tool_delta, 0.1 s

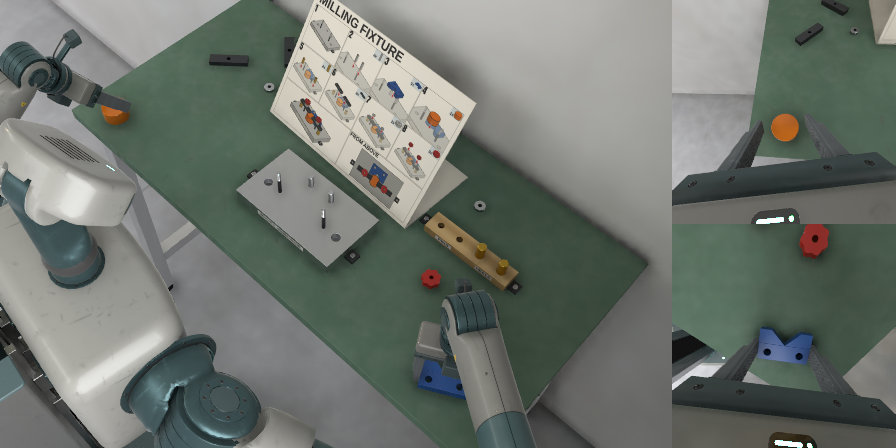R 213 1260 486, 0 100 0, 97 0 -25, 88. L -469 1213 1101, 31 83 47, 83 -1 -55, 77. Camera 2124, 1 84 54, 100 -2 0

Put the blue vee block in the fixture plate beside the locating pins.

R501499486500500500490 L500500500500500500500
